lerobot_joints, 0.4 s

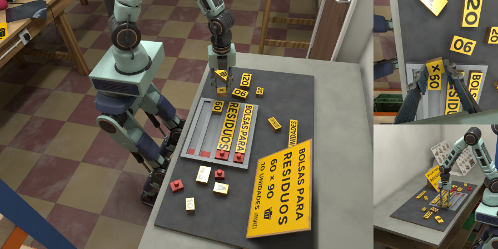R joints -35 22 -37 130 24 34 53, 387 16 92, 1 1 -100, 96 29 1, 37. Torso joints 365. Base. Camera 558 -835 869, -24 61 -75, 96 28 -8
{"j1.pos": -34.8, "j2.pos": 21.6, "j3.pos": -36.5, "j4.pos": 130.4, "j5.pos": 23.9, "j6.pos": 34.0, "j7.pos": 53.2, "grip.pos": 27, "t1.pos": 364.5, "forward.pos": 0.0, "left.pos": 0.0, "turn_left.pos": 0.0}

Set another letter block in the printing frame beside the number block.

{"j1.pos": -23.5, "j2.pos": 23.4, "j3.pos": -40.8, "j4.pos": 128.7, "j5.pos": 26.2, "j6.pos": 35.9, "j7.pos": 50.8, "grip.pos": 20, "t1.pos": 364.5, "forward.pos": -0.1, "left.pos": 0.0, "turn_left.pos": 0.0}
